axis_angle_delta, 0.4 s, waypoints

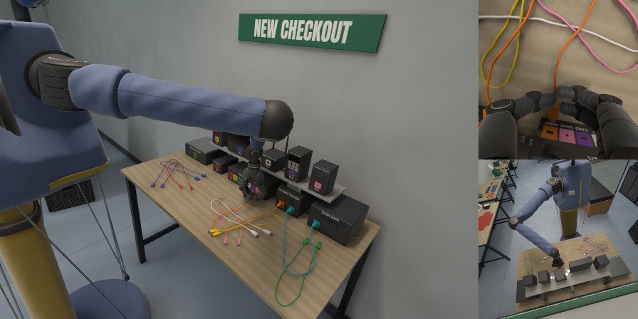R 719 -423 40, 1 -4 -100, -8 100 -4, 0, tips 0 -14 159, 15 5 160, -15 13 160. Base. Camera -145 -1050 787, 68 58 -45, 67 -74 6

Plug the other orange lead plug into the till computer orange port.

position: 0.9 0.1 -0.2; rotation: -0.66 -0.29 -0.69 3.8; gripper: 0.0; thumb: 0.0 0.4 -0.2; index: 0.0 -0.3 -0.2; middle: 0.0 -0.3 -0.1
